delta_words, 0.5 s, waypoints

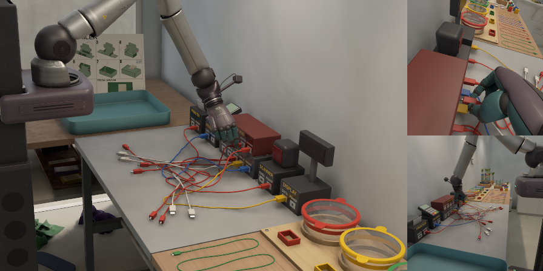R 126 700 1761, 33 94 11, 23 3 -97, 0, tips 13 36 124, 16 57 125, 7 45 63, -10 43 56, -22 42 51. Base. Camera 799, 1 36 93, 100 -4 0

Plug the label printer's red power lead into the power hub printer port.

R right 8 away 5 tipaway 2 ccw 1 tipright 3 close 1t507533483i508465480m500500499r500500500l500500500 B500500500
